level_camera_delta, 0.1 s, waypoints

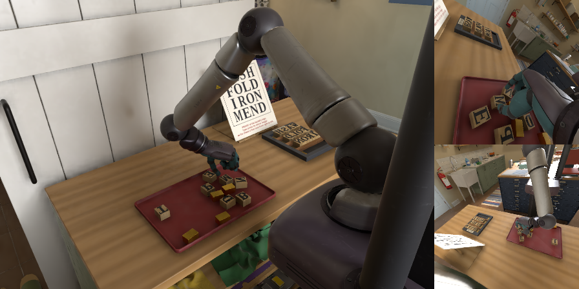R 10 580 864, 16 98 11, 97 -18 13, 25, tips 15 19 124, 15 75 125, 6 44 75, -10 40 66, -22 39 59. Base. Camera 636, -2 49 87, 100 3 0

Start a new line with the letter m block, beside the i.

R500501500504528505499t500500500i499500500m500500499r500501500l500500499 B500500500
